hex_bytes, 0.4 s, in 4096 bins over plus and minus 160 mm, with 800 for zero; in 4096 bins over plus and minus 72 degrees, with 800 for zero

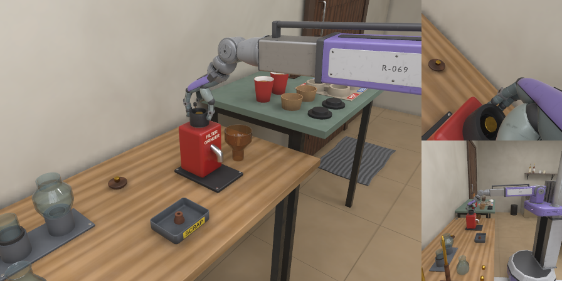R -46 414 985, 0 100 -1, -85 1 53, 53, tips 15 14 122, 24 81 123, 7 82 123, -8 28 65, -16 31 56. Base. Camera 620, -1 46 89, 100 3 0

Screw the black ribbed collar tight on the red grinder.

8038088008077FED49976800800800800800800800800800800800800800800800800800800
